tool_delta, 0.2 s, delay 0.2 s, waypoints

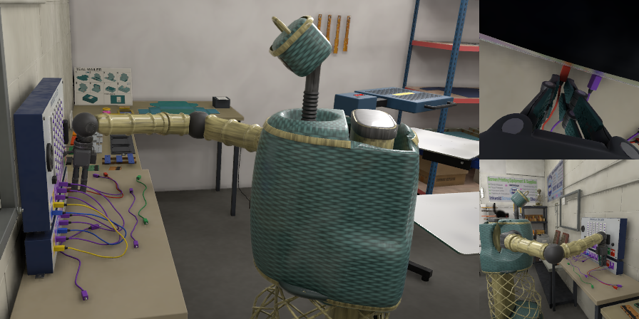R -547 635 1616, -13 99 -3, -26 0 96, 12. Base. Camera 694, 2 30 95, 100 -5 0

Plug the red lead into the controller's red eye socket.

R499500499500498500512 B500500500
